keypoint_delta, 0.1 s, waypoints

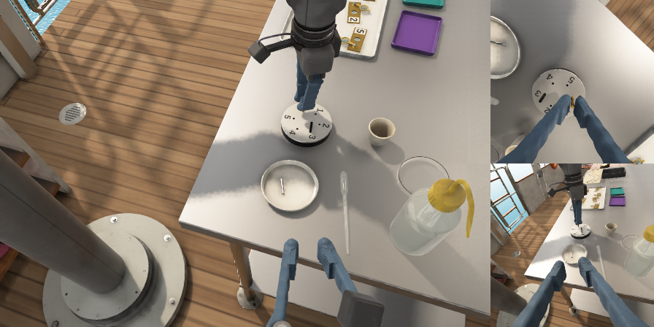R 47 447 138, -1 50 87, 100 0 1, 22. L 80 586 487, -1 100 0, -16 0 99, 6. Camera 640, -5 86 51, 100 6 0

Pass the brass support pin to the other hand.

R499501499501498502501498501 L499500500486501498516500502
